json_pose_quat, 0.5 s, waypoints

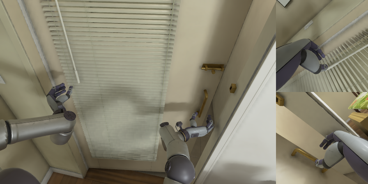R 773 -220 995, 100 4 -1, 4 -100 1, 51, tips 17 18 137, 26 85 138, 5 86 138, -15 87 134. L 488 413 1187, 99 14 0, 14 -99 0, 26, tips 16 -30 137, 24 -73 138, 5 -73 138, -14 -74 134. Camera 39 -173 1776, 66 31 -68, 43 -90 1
{"right": {"position": [0.773, -0.220, 0.995], "rotation": [0.008, -0.709, -0.017, -0.705], "gripper": 0.051, "thumb": [0.017, 0.018, 0.137], "index": [0.026, 0.085, 0.138], "middle": [0.005, 0.086, 0.138], "ring": [-0.015, 0.087, 0.134]}, "left": {"position": [0.488, 0.413, 1.187], "rotation": [0.048, -0.706, -0.047, -0.705], "gripper": 0.026, "thumb": [0.016, -0.030, 0.137], "index": [0.024, -0.073, 0.138], "middle": [0.005, -0.073, 0.138], "ring": [-0.014, -0.074, 0.134]}}

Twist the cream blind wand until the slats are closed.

{"right": {"position": [0.799, -0.217, 0.999], "rotation": [0.009, -0.709, -0.018, -0.704], "gripper": 0.042, "thumb": [0.017, 0.023, 0.137], "index": [0.026, 0.081, 0.138], "middle": [0.005, 0.081, 0.138], "ring": [-0.015, 0.082, 0.134]}, "left": {"position": [0.494, 0.411, 1.188], "rotation": [0.070, -0.704, -0.069, -0.703]}}
